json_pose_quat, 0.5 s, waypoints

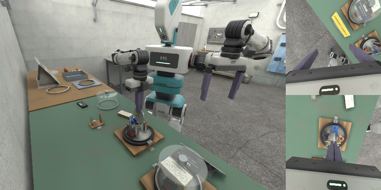R 539 18 1021, 0 0 -100, -90 43 0, 1. L 445 347 1135, 0 0 -100, 60 -80 0, 128. Base. Camera 1051 275 1363, -83 -39 -41, -44 90 3
{"right": {"position": [0.539, 0.018, 1.021], "rotation": [0.002, -0.535, 0.845, -0.001], "gripper": 0.001}, "left": {"position": [0.445, 0.347, 1.135], "rotation": [0.000, 0.949, 0.314, 0.001], "gripper": 0.128}, "base": [0.000, 0.000, 0.000]}

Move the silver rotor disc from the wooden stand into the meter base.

{"right": {"position": [0.539, 0.018, 1.000], "gripper": 0.000}, "left": {"position": [0.445, 0.347, 1.134]}}
